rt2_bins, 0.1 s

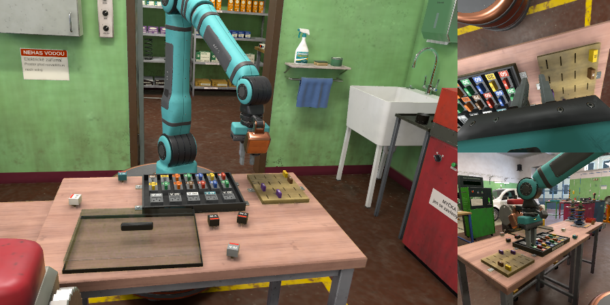R 541 -37 77, -1 0 -100, 44 90 -1, 22. Camera 1367 -802 532, -72 60 -36, 62 78 7

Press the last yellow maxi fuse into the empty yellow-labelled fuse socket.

0 135 146 127 128 128 128 204
